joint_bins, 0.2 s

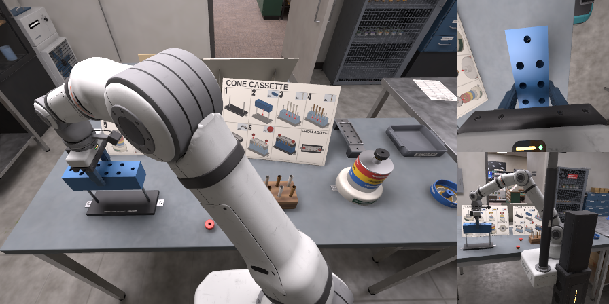R joints -53 33 85 0 62 -34, 413 475 175, 0 0 -100, -100 4 0, 56. Torso joints 553. Base. Camera 3 146 684, 68 -4 -73, -6 -100 0

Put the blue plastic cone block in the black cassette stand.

128 128 128 128 128 128 100 128 128 128 128
